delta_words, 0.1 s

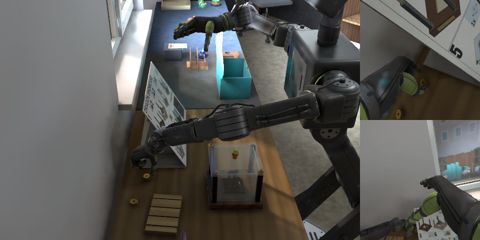R 28 477 1237, -50 47 -72, -86 -35 37, 96, tips 15 -12 123, 21 106 124, 4 106 125, -13 107 122, -28 104 102. L -147 916 1082, 1 100 0, 80 -1 -60, 27, tips 15 -18 125, 15 -76 125, 6 -44 75, -10 -40 66, -21 -39 59. Camera 1754, -1 54 84, 100 2 0

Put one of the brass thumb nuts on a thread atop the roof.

R right 0 L left 1 tipaway 0t500500500i500500500m500500500r500500501l500500500
